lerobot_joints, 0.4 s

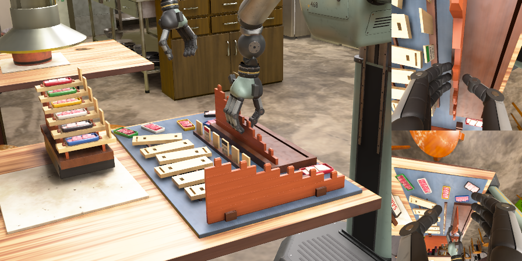R joints 138 69 -140 108 -75 28 -67, 446 -387 233, -6 26 -96, -98 -22 0, 58, tips 0 -39 145, 23 37 147, 0 37 147, -23 37 147. L joints 104 6 -120 115 -59 -6 -165, 410 -1 87, 11 -3 -99, -99 1 -11, 20, tips 0 20 145, 23 -18 147, 0 -18 147, -23 -18 147. Torso joints 690. Base. Camera 1080 1266 616, -36 -87 -35, -92 40 -5
{"right_j1.pos": 138.5, "right_j2.pos": 68.7, "right_j3.pos": -140.1, "right_j4.pos": 108.1, "right_j5.pos": -75.3, "right_j6.pos": 27.9, "right_j7.pos": -67.1, "right_grip.pos": 46, "right_thumb_x.pos": 0.0, "right_thumb_y.pos": -38.7, "right_thumb_z.pos": 145.0, "right_index_x.pos": 23.0, "right_index_y.pos": 36.6, "right_index_z.pos": 146.9, "right_middle_x.pos": 0.0, "right_middle_y.pos": 36.6, "right_middle_z.pos": 146.9, "right_ring_x.pos": -23.0, "right_ring_y.pos": 36.6, "right_ring_z.pos": 146.9, "left_j1.pos": 103.9, "left_j2.pos": 6.2, "left_j3.pos": -120.1, "left_j4.pos": 115.4, "left_j5.pos": -58.8, "left_j6.pos": -5.7, "left_j7.pos": -165.0, "left_grip.pos": 16, "left_thumb_x.pos": 0.0, "left_thumb_y.pos": 20.4, "left_thumb_z.pos": 144.8, "left_index_x.pos": 23.0, "left_index_y.pos": -17.5, "left_index_z.pos": 146.7, "left_middle_x.pos": 0.0, "left_middle_y.pos": -17.5, "left_middle_z.pos": 146.8, "left_ring_x.pos": -23.0, "left_ring_y.pos": -17.6, "left_ring_z.pos": 146.5, "t1.pos": 690.3, "forward.pos": 0.0, "left.pos": 0.0, "turn_left.pos": 0.0}

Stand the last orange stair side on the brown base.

{"right_j1.pos": 138.5, "right_j2.pos": 68.8, "right_j3.pos": -140.1, "right_j4.pos": 108.2, "right_j5.pos": -75.3, "right_j6.pos": 27.9, "right_j7.pos": -67.1, "right_grip.pos": 46, "right_thumb_x.pos": 0.0, "right_thumb_y.pos": -39.1, "right_thumb_z.pos": 145.1, "right_index_x.pos": 23.0, "right_index_y.pos": 36.2, "right_index_z.pos": 146.3, "right_middle_x.pos": 0.0, "right_middle_y.pos": 36.2, "right_middle_z.pos": 146.3, "right_ring_x.pos": -23.0, "right_ring_y.pos": 36.2, "right_ring_z.pos": 146.3, "left_j1.pos": 105.7, "left_j2.pos": 6.9, "left_j3.pos": -118.6, "left_j4.pos": 116.7, "left_j5.pos": -59.8, "left_j6.pos": -4.0, "left_j7.pos": -164.2, "left_grip.pos": 17, "left_thumb_x.pos": 0.0, "left_thumb_y.pos": 21.0, "left_thumb_z.pos": 144.7, "left_index_x.pos": 23.0, "left_index_y.pos": -17.9, "left_index_z.pos": 146.7, "left_middle_x.pos": 0.0, "left_middle_y.pos": -18.2, "left_middle_z.pos": 146.8, "left_ring_x.pos": -23.0, "left_ring_y.pos": -17.8, "left_ring_z.pos": 146.6, "t1.pos": 690.3, "forward.pos": 0.1, "left.pos": 0.1, "turn_left.pos": 0.0}
